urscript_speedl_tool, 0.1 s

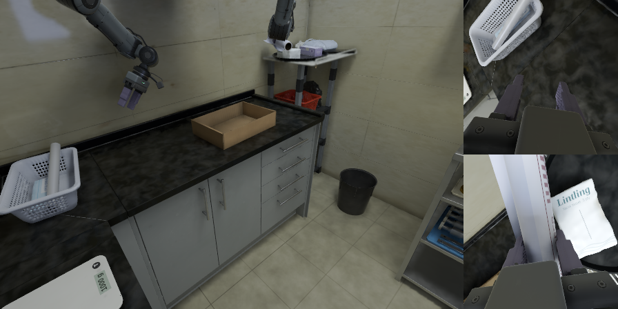R 273 173 1606, -12 93 34, 98 6 20, 45. L -439 302 939, -50 78 -38, 14 51 85, 52. Base. Camera 1338, -3 51 86, 100 6 0

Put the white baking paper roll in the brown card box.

speedl(in_tool([-0.106, -0.220, 0.012, -0.06, 0.15, 0.47]), a=5) # right
rq_move(146) # right
speedl(in_tool([0.000, 0.000, 0.000, 0.00, 0.00, 0.00]), a=5) # left
rq_move(113) # left
set_base([0.000, 0.000, 0.00])
